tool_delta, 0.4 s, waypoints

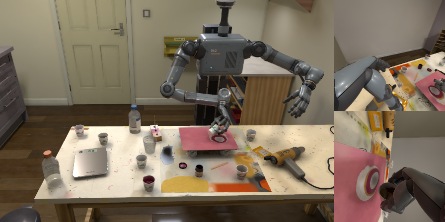R 287 805 1262, -65 63 -42, 55 0 -84, 42, tips 17 15 124, 26 75 125, 6 73 124, -13 41 61. L 634 629 1215, -61 79 6, 10 -1 100, 96, tips 17 13 122, 29 -106 123, 6 -107 125, -18 -107 121. Base. Camera 1683, 1 48 88, 100 -1 0

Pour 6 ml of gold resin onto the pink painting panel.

R501501494500479500485t500505500i500499499m500497499r500500500 L500500500
